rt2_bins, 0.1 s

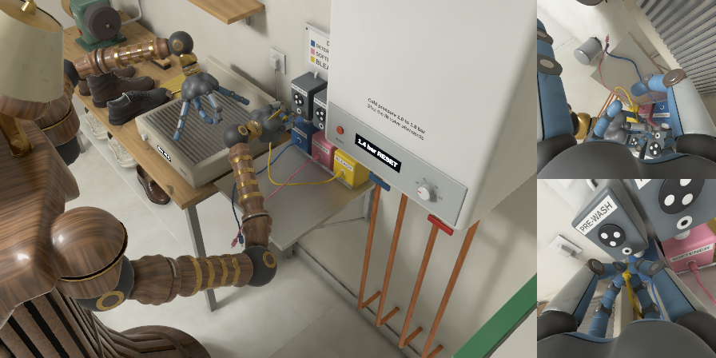R 810 301 1049, 85 41 -34, -25 -26 -93, 8, tips 0 -14 178, 15 2 179, 2 14 178, -14 0 178. L 575 385 1062, 9 -49 -86, -16 85 -50, 29, tips 0 24 163, 144 0 160, 0 -24 163, -146 0 158. Base. Camera 144 -917 2115, 31 64 -70, 88 -47 -4

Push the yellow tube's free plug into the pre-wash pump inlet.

0 128 128 128 128 128 128 255 128 128 128 128 128 128 128 128 128 128 128 128 128 128 128 128 128 128 218 128 128 128 128 128 128 128 128 128 128 128 128 128 128 128
